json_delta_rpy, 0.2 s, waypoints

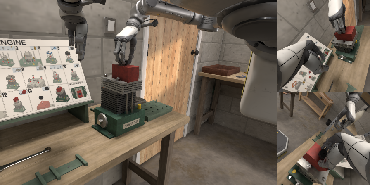R 614 -29 320, 1 -1 -100, -17 99 -1, 42, tips 14 22 134, 26 80 136, 7 80 135, -11 44 71. L 595 194 351, 0 -1 -100, -82 58 0, 11, tips 15 -31 134, 17 -70 136, 7 -47 80, -11 -44 71. Base. Camera 42 512 422, 64 -71 -29, -73 -68 6

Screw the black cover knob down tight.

{"right": {"position": {"x": -0.3, "y": 1.7, "z": 0.8}, "rotation": {"roll": 0.5, "pitch": 0.4, "yaw": 21.0}, "grip": 0.36, "thumb": {"thumb_x": 0.5, "thumb_y": 2.5, "thumb_z": 0.5}, "index": {"index_x": 0.0, "index_y": -3.5, "index_z": 0.0}, "middle": {"middle_x": 0.0, "middle_y": -3.5, "middle_z": 0.0}, "ring": {"ring_x": 0.0, "ring_y": 0.0, "ring_z": 0.4}}, "left": {"position": {"x": 0.4, "y": 0.5, "z": -0.4}, "thumb": {"thumb_x": -0.5, "thumb_y": 0.1, "thumb_z": 0.0}, "index": {"index_x": -0.1, "index_y": 0.2, "index_z": 0.0}, "middle": {"middle_x": 0.0, "middle_y": -0.1, "middle_z": 0.2}, "ring": {"ring_x": 0.0, "ring_y": -0.4, "ring_z": 0.4}}, "base": {"forward": 0.0, "left": -0.1, "turn_left": 0.0}}
